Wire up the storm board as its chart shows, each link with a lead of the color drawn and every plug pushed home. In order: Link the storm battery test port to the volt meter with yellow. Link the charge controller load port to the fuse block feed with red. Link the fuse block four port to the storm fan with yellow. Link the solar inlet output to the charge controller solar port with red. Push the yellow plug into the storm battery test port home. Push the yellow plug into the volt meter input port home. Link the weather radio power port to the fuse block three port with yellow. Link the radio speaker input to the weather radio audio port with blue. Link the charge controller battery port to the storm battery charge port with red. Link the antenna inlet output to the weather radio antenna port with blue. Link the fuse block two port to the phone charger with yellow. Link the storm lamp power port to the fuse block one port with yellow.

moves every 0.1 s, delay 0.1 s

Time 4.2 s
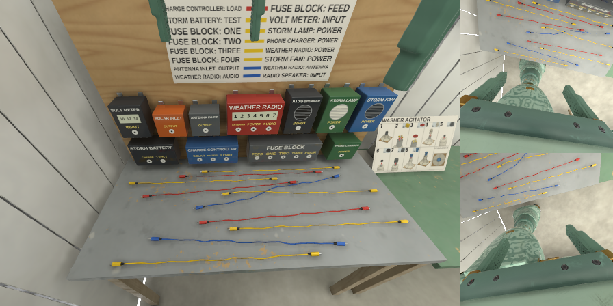C543 R553518290500600500600500504110e614498270 L495516322500600499600500503110e441485281 E498543

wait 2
R499501501
R498502503500500501500
R497504505
R497505507500499502500 L500499499
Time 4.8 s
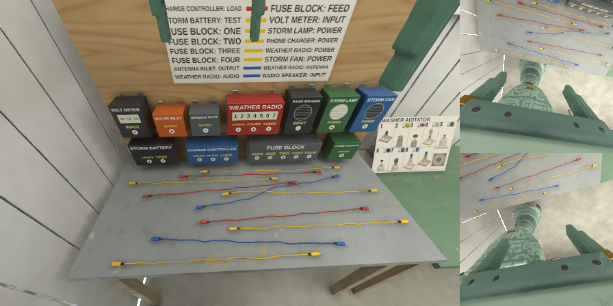C543 R552519291499600500600501504110e614499271 L495516322500600499600500503110e441485281 E498543

R495507508500499502500
R494509510501500503500
R492511512501500504500
R491513514500499505500e501510508
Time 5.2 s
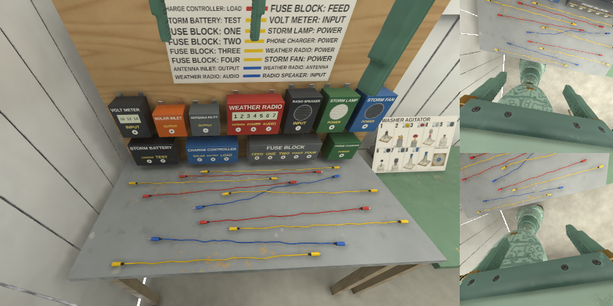C543 R550523295495600500600505505110e614502275 L495516322500600499600500503110e441485281 E498543

R489515515500499506500
R487516516500500507500
R485517516499501508500
R482519517499501510500
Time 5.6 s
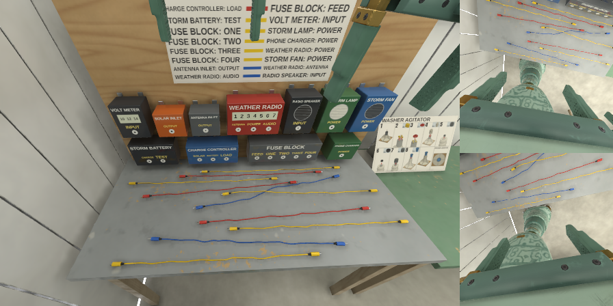C543 R544530302485599499599515505110e613508280 L495516322500600499600500503110e441485281 E498543

R480521517499502511500
R478521516498503512500e500522512
R476521515497504514500e502524510
R474522515496505516500
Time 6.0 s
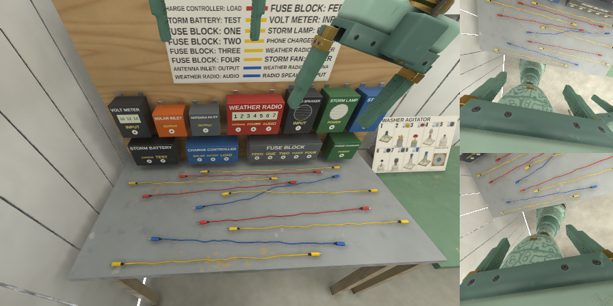C543 R536538309470595497595530502110e613515284 L495516322500600499600500503110e441485281 E498543

R472522514495506517500
R471522513494507518500
R470520512492508520500
R470518511490510522500
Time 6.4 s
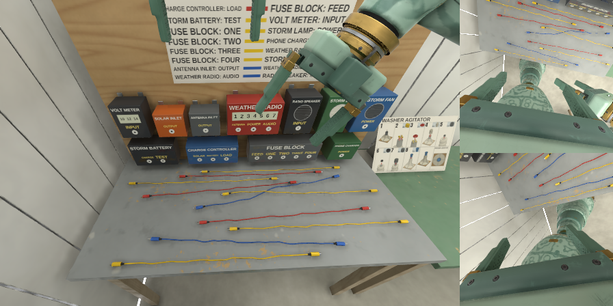C543 R522549315444582492582555487110e613532290 L495516322500600499600500503110e441485281 E498543

R470516511489513523500
R472515512487514523500
R474513513484515524500
R477511515482517525500
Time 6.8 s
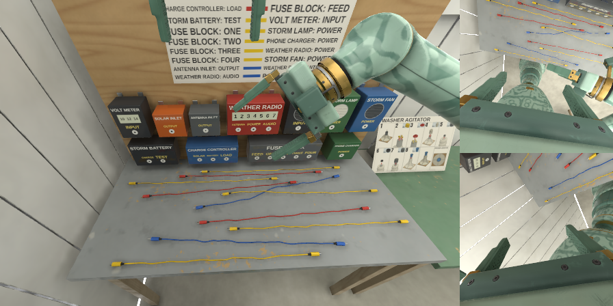C543 R510555321418557492555573460110e614549290 L495516322500600499600500503110e441485281 E498543

R482510517481519525500
R488509519479521526500
R494510522477522526500
R501513525476523526500
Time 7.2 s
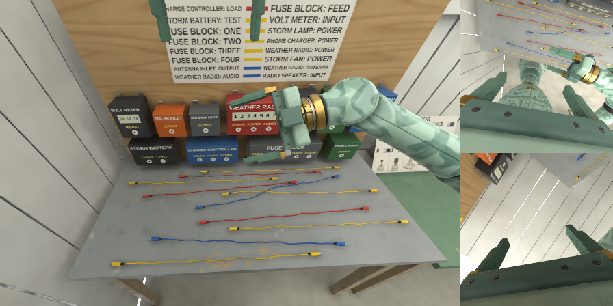C543 R504559329403523507511567427110e614566284 L495516322500600499600500503110e441485281 E498543

R509516527475524527500
R518520529474526527500
R527526529473527526500
R536533527473528526500
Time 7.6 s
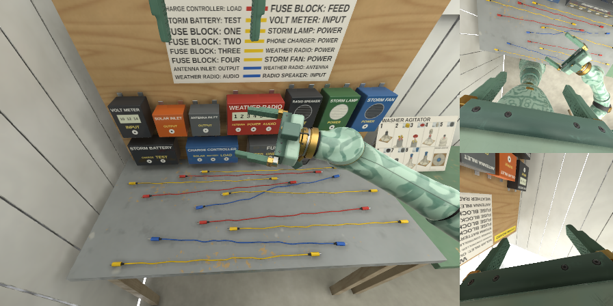C543 R512568342408494540461529413110e616582272 L495516322500600499600500503110e441485281 E498543

R544540524474530526500
R553547520474532525500e502527457
R562553514475534524500e503521457
R568555508479535523500e502516459
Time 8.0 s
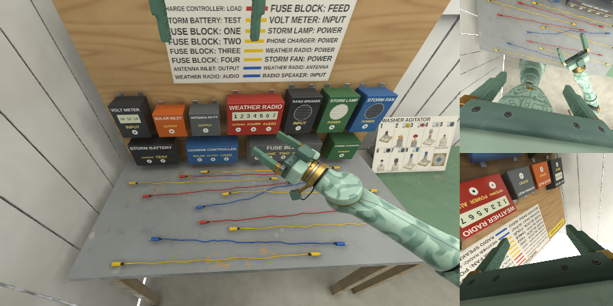C543 R534587350440489579424477439110e617593254 L495516322500600499600500503110e441485281 E498543

R569553502483536520500e499513464
R568548497487536517500e496511471
R565542492491536514500e495510479
R560535487496535511500e493510485
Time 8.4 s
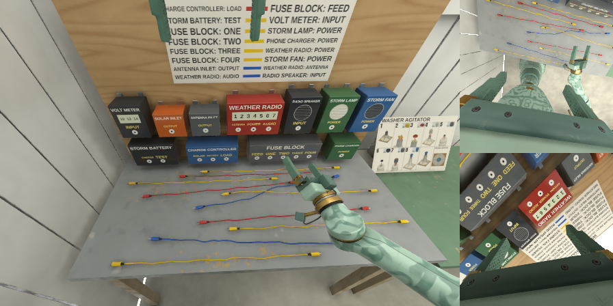C543 R563608350489498599416447489110e617597241 L495516322500600499600500503110e441485281 E498543

R555529482499533508500e491510489
R551523478501532507500e490510492
R546517474504532507500e488511495
R542512472507531509500e485513497
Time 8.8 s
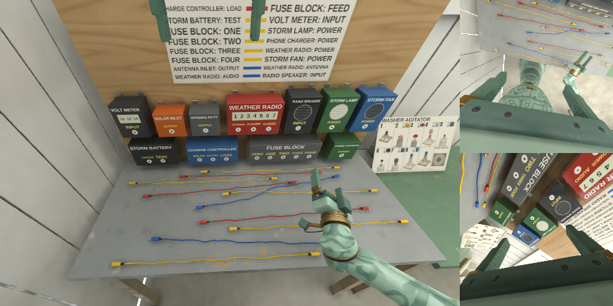C543 R585619340535498594427438527110e613601237 L495516322500600499600500503110e441485281 E498543

R537508473512531515500e481516500
R531505478517530522500e476518504
R522504485522528528500e472519509
R513504491525525531500e469518512
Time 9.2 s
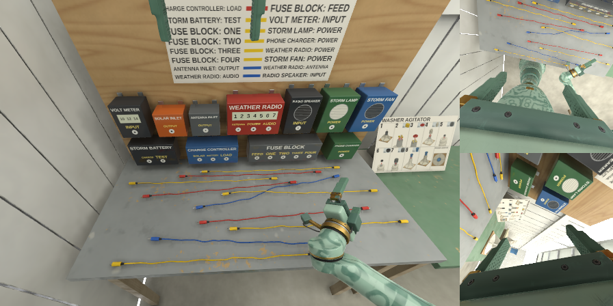C543 R598622331572497570464413534110e605607238 L495516322500600499600500503110e441485281 E498543

R507505496526522532500e469516514
R503506500527520532500e469514516
R499507502528520531500e469512517
R495508503528519530500e469510517
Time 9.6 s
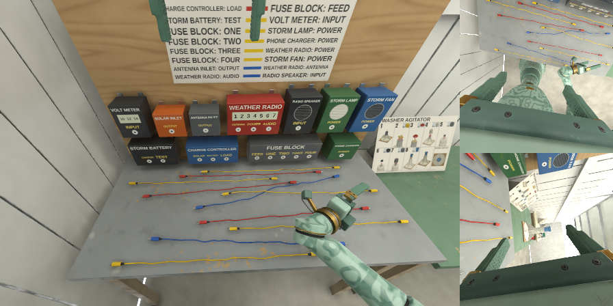C543 R600625330588512546514401498110e592613245 L495516322500600499600500503110e441485281 E498543

R492509503527519528500e470507516
R489509503525519527500e471505516
R487510503524519525500e472504516
R485510503523519523500e474503515
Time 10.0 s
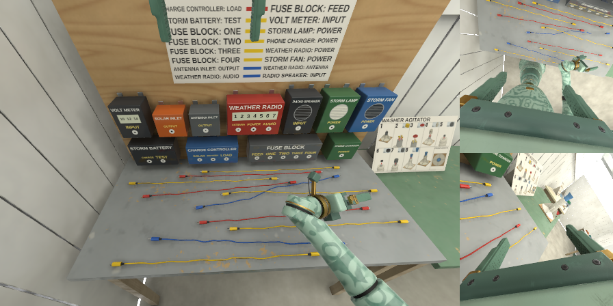C543 R596629331590534529544422455110e580616251 L495516322500600499600500503110e441485281 E498543

R483509503521519521500e475501514
R482508502519519520500e475500513
R481507502517518519500e476499512
R480506502516517517500e478498511
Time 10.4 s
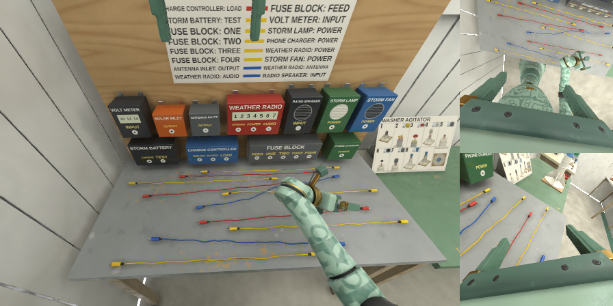C543 R588633333583554517545454423110e569616257 L495516322500600499600500503110e441485281 E498543

R480506502514517515500e479497510
R480505502512516514500e481497510
R481504502511515513500e482497509
R481503502510514511500e483497508
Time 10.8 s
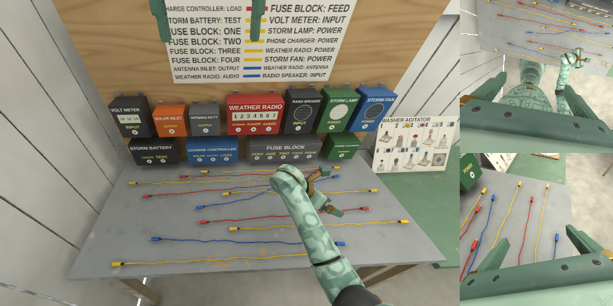C543 R579635334573568509531479407110e561615261 L495516322500600499600500503110e441485281 E498543

R482503502508513510500e485496507
R484502501507512509500e486496506
R485501501506510508500e488497505
R486501501505509507500e490497504
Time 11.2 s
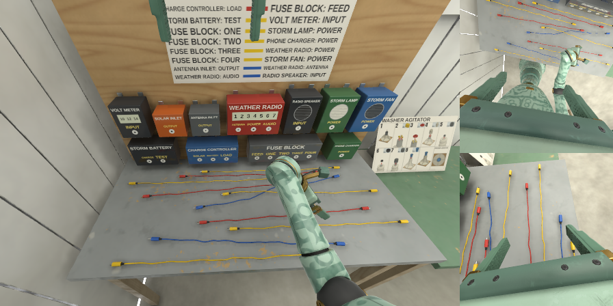C543 R572637334564576504516492402110e555613264 L495516322500600499600500503110e441485281 E498543

R488501501505508506500e491497504
R490500501504507505500e492497503
R492500500503505504500e494498503
R493500500502504503500e496499502
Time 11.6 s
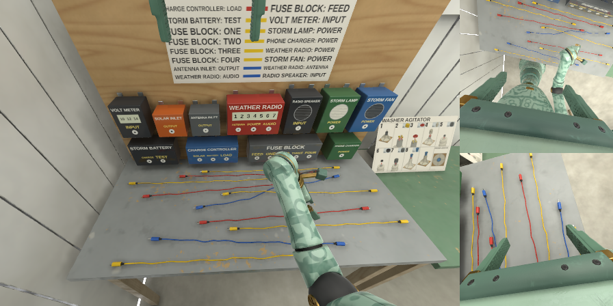C543 R568637335559581502506499400110e551612265 L495516322500600499600500503110e441485281 E498543

R496500500501502502500
R498500500500501501500
hold
hold
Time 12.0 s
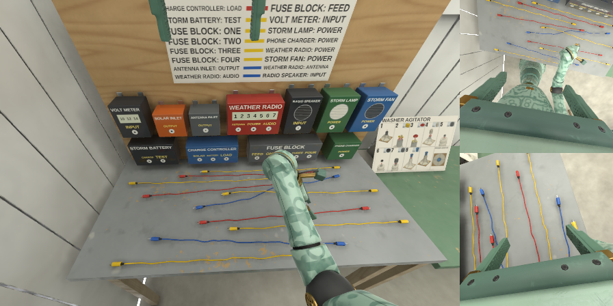C543 R566637335557582502503500400110e550612266 L495516322500600499600500503110e441485281 E498543

hold
L500500500
L502502500499500499500
L504504499498499497500
L506507499498499496500
L509509499497498495500
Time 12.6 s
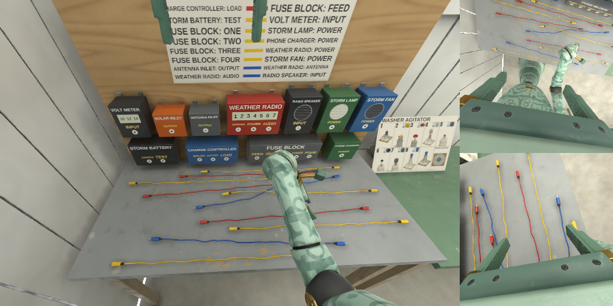C543 R566637335557582502503500400110e550612266 L496517322502600497600498504110e440486282 E498543

L512510499495497493500e496508508
L515512498494496491500e495510509
L517513497492496489500e493513511
L520513495490495487500e492517513
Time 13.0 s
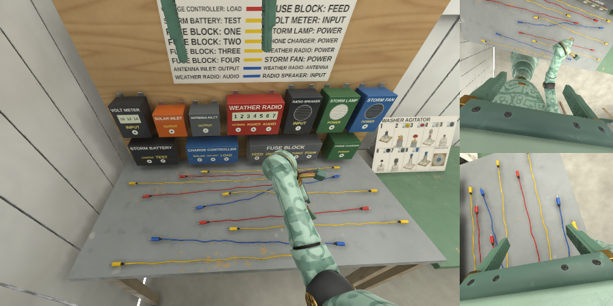C543 R566637335557582502503500400110e550612266 L502522321514599490599487509110e438491287 E498543

L523512494489493486500e491519514
L525511492487491485500e490522515
L527508491483489483500e489525516
L528504490480487482500e488528516
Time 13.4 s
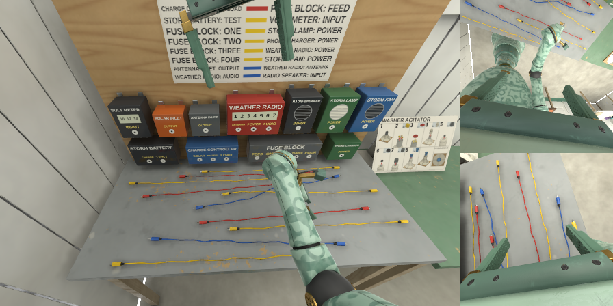C543 R566637335557582502503500400110e550611266 L512527319535590476592470524110e435500293 E498543

L528499489476485481500e488530516
L527493490472484480500e487533515
R500499499 L525487492468483480500
L521480496463481481500
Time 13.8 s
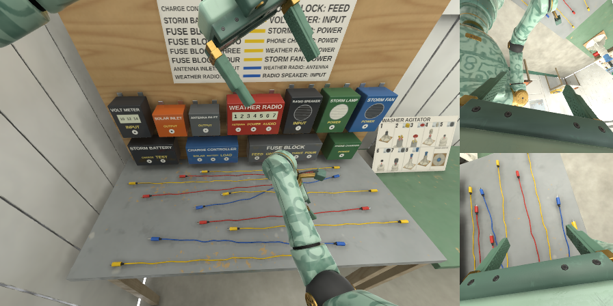C543 R566637335557582502503500400110e550612266 L524526314564564458574463556110e430513299 E498543

L516474502458481482500
L510469509453482482500
L502467518448483483500
L492468528443485483500
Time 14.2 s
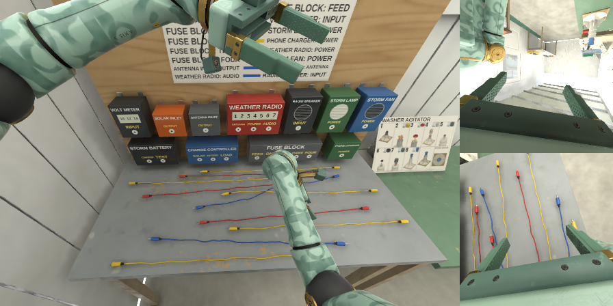C543 R566637335557582502503500400110e550612266 L530515317587515454547496588110e424531303 E498543

L482471538439487483500
L473477548435490483500e483552495
L464487556432494482500e485554492
L457501562430498481500e485553487
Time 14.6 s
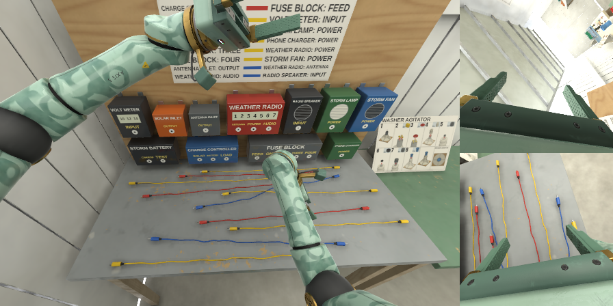C543 R566637335557582502503500400110e550612266 L522504334591462482540563566110e417551301 E498543

L450517565428501479500e484551483
L445533564428503476500e484550479
L443550560428504474500e485549475
L443565553429505472500
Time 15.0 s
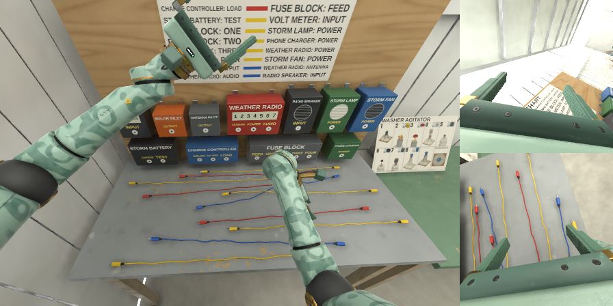C543 R566637335557582502503500400110e550612266 L501514362576444535563575482110e410571293 E498543

L445578542431505470500
L449589531433503469500
L455596519435500470500e492536467
L460599508438496473500e493530469
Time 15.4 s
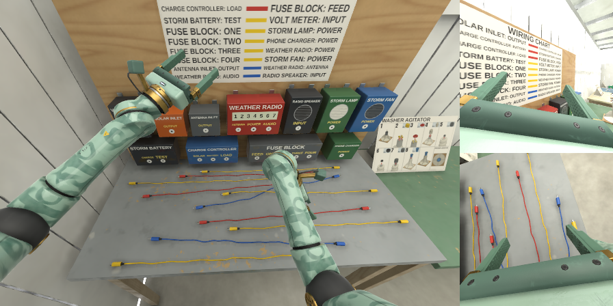C543 R566637335557582502503500400110e550612266 L478548378560474575577495437110e404587279 E498543

L463598499442492478500
L467593492448489484500
L469586488454486489500
L468578485459483494500e506514487
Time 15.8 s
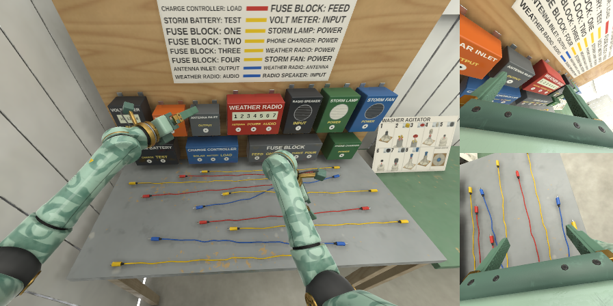C543 R566637335557582502503500400110e550612266 L463589377549525583571433478110e403596269 E498543

L466569482463481498500e509513491
L465561479467479501500e510511493
L464552476471478504500e510509495
L462545475474477506500e511508496
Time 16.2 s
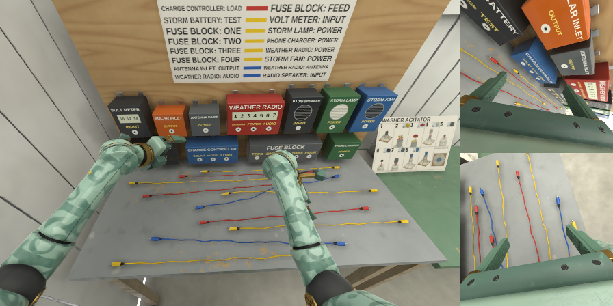C543 R566637335557582502503500400110e550612266 L449618369528565570567434534110e407601265 E498543

L462537474476476507500e511508498
L462530473479476508500e511507499
L463524472482477509500e511507498
L465518472485478510500e511506498
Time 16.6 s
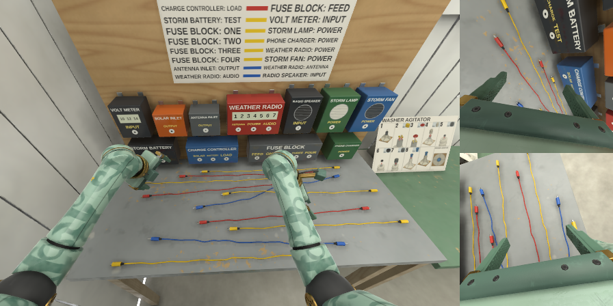C543 R566637335557582502503500400110e550612266 L432633357500587550553458574110e411604264 E498543

L467514472486479511500
L468509473488480511500
L470506474490481511500
L473503476491482511500
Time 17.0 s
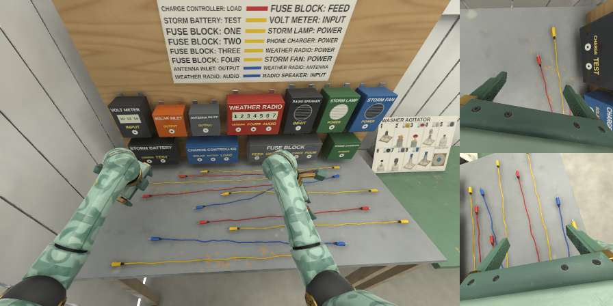C543 R566637335557582502503500400110e550612266 L418638346474592528532480593110e415607262 E498543

L476500478493484511500e508503500
L480498479494486511500e506502499
L481497481495488510500e506503499
L484497484495490509500e506503500
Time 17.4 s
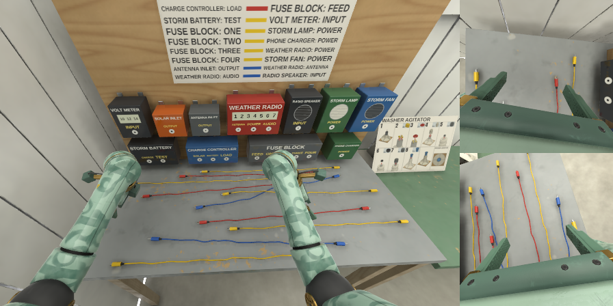C543 R566637335557582502503500400110e550612266 L408639336456589511512493599110e418609261 E498543

L487497486496491508500e506502500
L490496489497493507500e505501500
L492496491498494506500e504501500
L493497493499496504500e503501500
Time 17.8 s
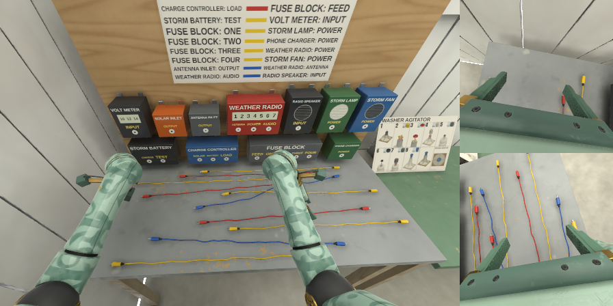C543 R566637335557582502503500400110e550612266 L402638331446584501500499600110e419609261 E498543

L496498495499497503500e502501499
L498498497
hold
hold
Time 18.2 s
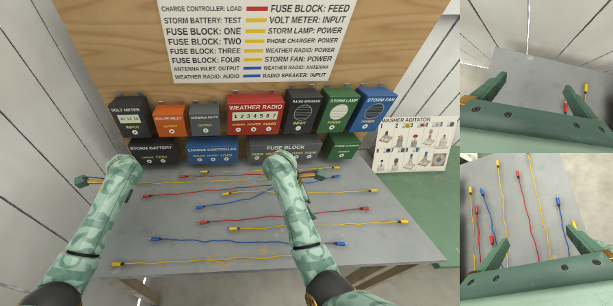C543 R566637335557582502503500400110e550612266 L400637329443582498496500600110e420610261 E498543

hold
E500489
E500472
E500458
E500462
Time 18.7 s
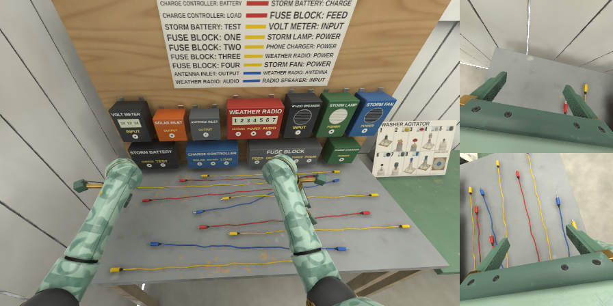C539 R566638334557582502503500400110e550613265 L401638328443582498496500600110e420611260 E498539

hold
hold
hold
hold
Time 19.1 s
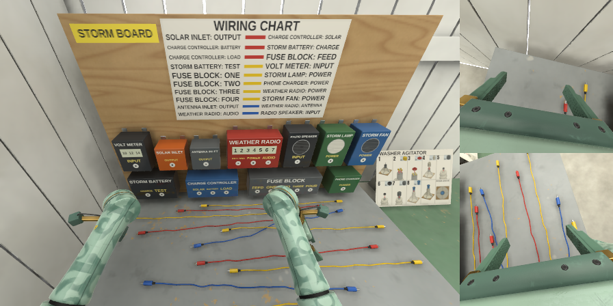C533 R566641334557582502503500400110e550615265 L401641328443582498496500600110e420613260 E498533

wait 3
E502509
E505530
E508552
E508560
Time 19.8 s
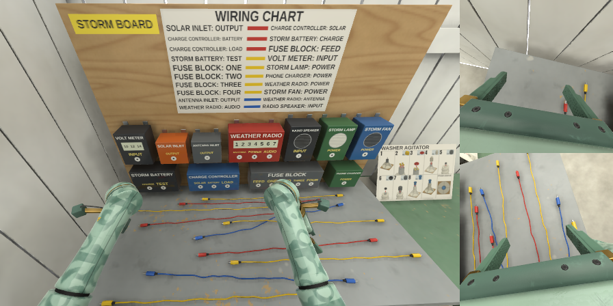C539 R568639333557582501502500400110e551613264 L402639330443582499498500600110e420611262 E499538

E506545
hold
hold
hold
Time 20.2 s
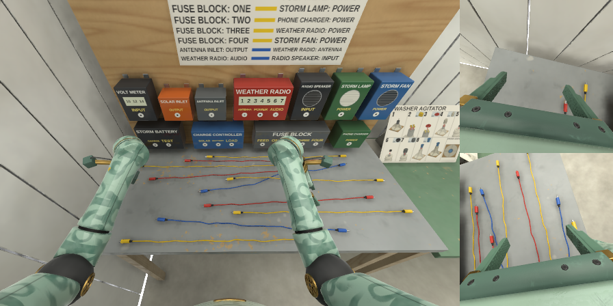C547 R570635333557582500500500400110e552610265 L404635333443582500500500600110e421608265 E500547

hold
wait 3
B502500500
B506501500
B510503500
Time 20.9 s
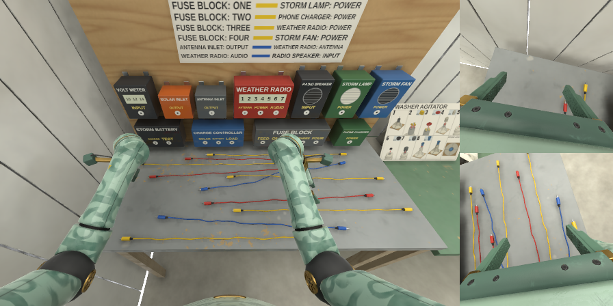C547 R570635333557582500500500400110e552610265 L404635334443582500500500600110e421608265 E500547

L500501501 B514504500
B517504501
B521505501
B524506500
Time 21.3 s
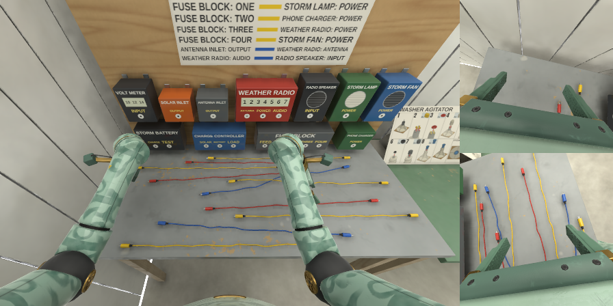C548 R570635333557582500500500400110e552610265 L404635334443582500500500600110e421608265 E500547

B526506500
B528507501
B529507501
B529507500
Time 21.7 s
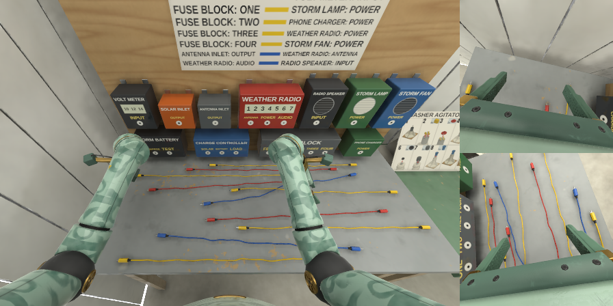C548 R570635333557582500500500400110e552610265 L404635333443582500500500600110e421608265 E500547

B528507500
B527507501
B526506501
B524506500
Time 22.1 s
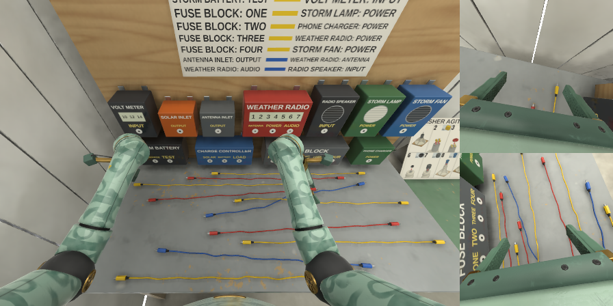C548 R570635333557582500500500400110e552610265 L404635333443582500500500600110e421608265 E500547

B521505500
B517504500
B513503501
B509502501
